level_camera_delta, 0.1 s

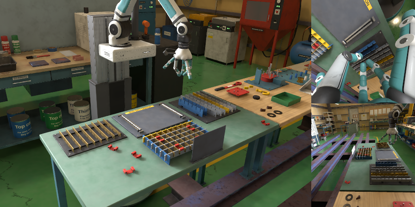R 163 473 1473, 0 100 0, 81 0 59, 15, tips 0 -16 147, 112 -37 130, 9 13 147, -9 13 147, -112 -37 130. Base. Camera 703, 1 41 91, 100 -3 0

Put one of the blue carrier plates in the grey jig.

R500522500500500500501t500500500i501500499m500500500r500500500l499500499 B500500500
